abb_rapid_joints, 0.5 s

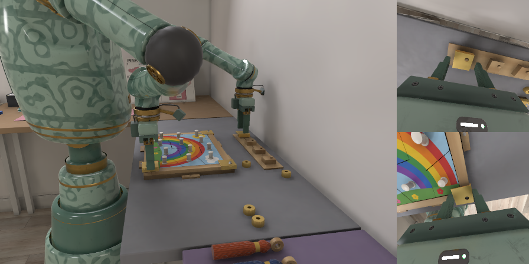R joints 65 43 -116 137 66 -93 132, 205 -162 46, 0 1 -100, 1 -100 -1, 44. L joints 77 13 -102 54 107 -78 66, 554 122 42, -1 -1 -100, 1 -100 1, 58. Torso joints 372. Base. Camera 221 -924 357, 15 95 -29, 99 -16 -1
T_ROB_R: MoveAbsJ [64.6,43.2,-116.4,136.7,66.5,-92.8,132.2], vmax, fine, tool0;
T_ROB_R: g_MoveTo 43.8;
T_ROB_L: MoveAbsJ [77.0,13.3,-102.1,54.1,107.4,-78.2,66.1], vmax, fine, tool0;
T_ROB_L: g_MoveTo 57.9;
Set_torso [372.0];
Set_base [0.0,0.0,0.0];

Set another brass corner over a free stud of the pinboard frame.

T_ROB_R: MoveAbsJ [63.3,42.8,-116.5,134.9,64.8,-91.5,131.2], vmax, fine, tool0;
T_ROB_R: g_MoveTo 33.8;
T_ROB_L: MoveAbsJ [75.7,12.6,-102.0,52.1,106.6,-77.2,64.8], vmax, fine, tool0;
Set_base [0.2,0.0,0.0];
